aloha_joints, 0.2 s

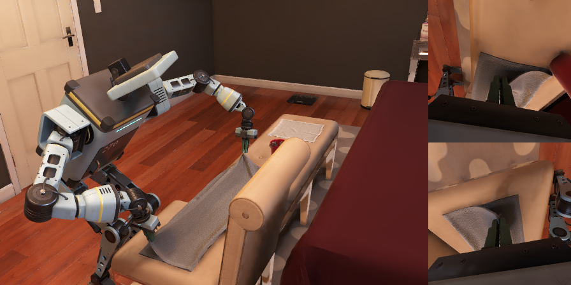R joints 102 62 -89 118 76 -63 147, 445 -237 565, 0 26 -96, -100 2 0, 4. L joints -34 107 33 69 130 -58 66, 464 600 569, 3 -26 -96, 100 0 3, 4. Torso joints 198. Camera 1291 -1218 1546, -44 79 -42, 88 47 -4
[-0.601, 1.859, 0.583, 1.210, 2.271, -1.004, 1.148, 0.04, 1.786, 1.076, -1.553, 2.057, 1.329, -1.102, 2.566, 0.04, 0.198]

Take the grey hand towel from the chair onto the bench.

[-0.591, 1.762, 0.557, 1.300, 2.219, -0.922, 1.131, 0.00, 1.703, 1.135, -1.578, 2.158, 1.170, -1.025, 2.651, 0.04, 0.198]
